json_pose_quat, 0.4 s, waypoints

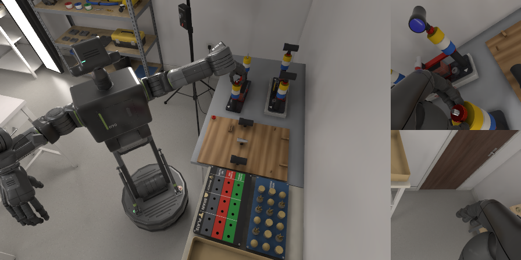R 380 -306 450, 1 0 -100, 100 0 1, 96, tips 15 -12 123, 21 106 124, 4 106 125, -13 107 122, -28 104 102. L 23 675 228, 0 0 -100, -56 -83 0, 24, tips 15 -25 124, 23 -64 125, 7 -65 125, -10 -43 55, -22 -42 51. Base. Camera 848 19 1126, -56 25 -79, 46 88 -5
{"right": {"position": [0.380, -0.306, 0.450], "rotation": [0.003, 0.708, 0.706, 0.000], "gripper": 0.096, "thumb": [0.015, -0.012, 0.123], "index": [0.021, 0.106, 0.124], "middle": [0.004, 0.106, 0.125], "ring": [-0.013, 0.107, 0.122], "little": [-0.028, 0.104, 0.102]}, "left": {"position": [0.023, 0.675, 0.228], "rotation": [0.001, -0.955, 0.296, -0.002], "gripper": 0.024, "thumb": [0.015, -0.025, 0.124], "index": [0.023, -0.064, 0.125], "middle": [0.007, -0.065, 0.125], "ring": [-0.010, -0.043, 0.055], "little": [-0.022, -0.042, 0.051]}, "base": [0.000, 0.000, 0.000]}

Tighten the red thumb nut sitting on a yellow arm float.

{"right": {"position": [0.382, -0.307, 0.450], "rotation": [-0.001, 0.707, 0.707, 0.000]}, "left": {"position": [0.025, 0.674, 0.226], "rotation": [-0.006, -0.992, -0.127, 0.002], "gripper": 0.029, "thumb": [0.015, -0.023, 0.124], "index": [0.023, -0.068, 0.125], "middle": [0.007, -0.067, 0.125], "ring": [-0.010, -0.043, 0.056]}}
